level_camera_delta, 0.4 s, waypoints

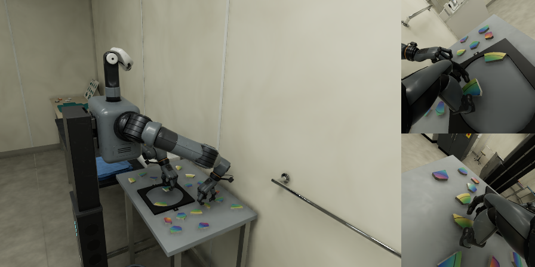R 64 836 1213, 0 100 0, -87 0 -49, 20, tips 18 21 108, 26 71 109, 6 44 75, -13 40 66. L -147 814 1310, 0 100 1, -73 -1 68, 16, tips 15 -23 109, 26 -67 110, 6 -45 63, -14 -43 57. Base. Camera 854, 1 34 94, 100 -4 0

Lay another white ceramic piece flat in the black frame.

R500500500500500500501t500499501i500500500m500500500r500500500 L524504407499545500485t506479490i499519490m500500500r500500500 B500500500
